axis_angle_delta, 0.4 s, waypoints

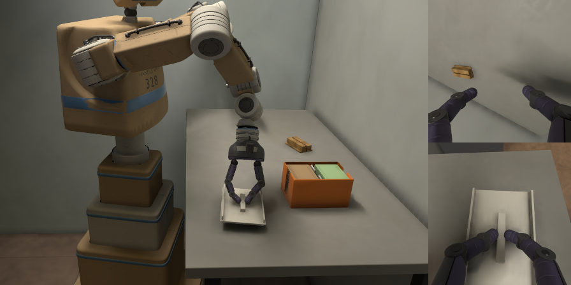R 414 -323 43, 3 -50 -87, -100 -8 1, 7, tips 0 -10 146, 0 14 146. L 375 308 175, 42 -17 -89, -46 81 -37, 66, tips 0 42 146, 0 -41 147. Base. Camera 426 -1147 533, -11 92 -38, 99 13 3

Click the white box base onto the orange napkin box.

right position: 6.6 0.9 7.5; rotation: 0.22 0.11 0.97 32.1; gripper: 0.0; thumb: 0.0 1.1 -0.5; index: 0.0 -1.6 -0.7
left position: 0.0 0.0 0.0; rotation: 0.73 -0.69 0.01 0.1; gripper: 6.6; thumb: 0.0 -0.1 0.0; index: 0.0 0.0 0.0
base: 0.0 0.0 0.0
